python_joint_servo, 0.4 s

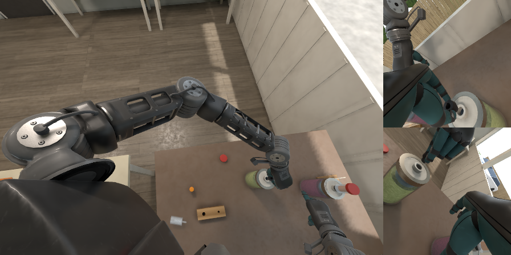R joints 19 65 -45 103 54 -33 -21, 520 -332 218, 27 -21 -94, 64 77 1, 72, tips 15 -12 123, 15 106 123, 7 43 74, -10 41 66. L joints 67 5 -96 69 93 -40 -51, 488 -159 230, 17 -4 -99, 23 97 0, 9, tips 15 -30 124, 15 -62 125, 7 -45 63, -10 -43 56. Torso joints 582. Base. Head 52 69. Camera 195 44 920, 22 28 -93, 78 -62 0
right.servo_j([0.338, 1.135, -0.788, 1.806, 0.946, -0.568, -0.375])
right.gripper.move(0.072)
right.move_thumb(0.015, -0.012, 0.123)
right.move_index(0.015, 0.106, 0.123)
right.move_middle(0.007, 0.043, 0.074)
right.move_ring(-0.010, 0.041, 0.066)
left.servo_j([1.177, 0.094, -1.683, 1.209, 1.623, -0.707, -0.890])
left.gripper.move(0.009)
left.move_thumb(0.015, -0.030, 0.124)
left.move_index(0.015, -0.062, 0.125)
left.move_middle(0.007, -0.045, 0.063)
left.move_ring(-0.010, -0.043, 0.056)
torso.move(0.582)
base.move(0.000, 0.000, 0.000)
head.move(0.901, 1.202)

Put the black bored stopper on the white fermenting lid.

right.move_thumb(0.016, -0.012, 0.123)
right.move_ring(-0.010, 0.041, 0.065)
left.servo_j([1.171, 0.090, -1.682, 1.199, 1.624, -0.705, -0.898])
left.gripper.move(0.000)
left.move_thumb(0.017, -0.047, 0.119)
left.move_index(0.018, -0.046, 0.119)
